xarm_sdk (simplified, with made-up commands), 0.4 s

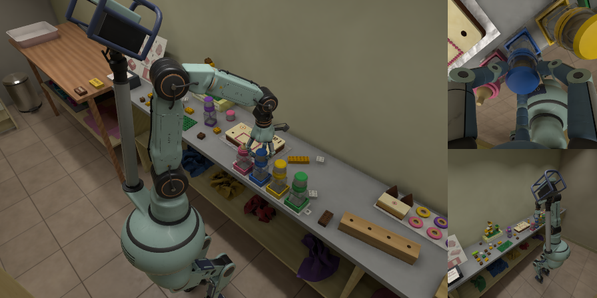R 327 -112 162, 0 0 -100, -89 -46 0, 45, tips 0 -30 145, 25 16 145, -28 16 145. Base. Camera -340 -722 1001, 46 59 -67, 76 -65 -5
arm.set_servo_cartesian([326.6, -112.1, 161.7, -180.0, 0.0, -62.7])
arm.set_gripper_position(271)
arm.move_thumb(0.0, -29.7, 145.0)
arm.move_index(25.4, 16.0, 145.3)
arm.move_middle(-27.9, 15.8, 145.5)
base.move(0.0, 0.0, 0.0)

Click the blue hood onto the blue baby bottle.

arm.set_servo_cartesian([326.2, -112.2, 163.7, -180.0, 0.0, -62.8])
arm.set_gripper_position(191)
arm.move_thumb(0.0, -28.1, 144.9)
arm.move_index(23.1, 14.3, 144.7)
arm.move_middle(-24.9, 13.6, 144.9)
base.move(0.0, 0.2, 0.0)
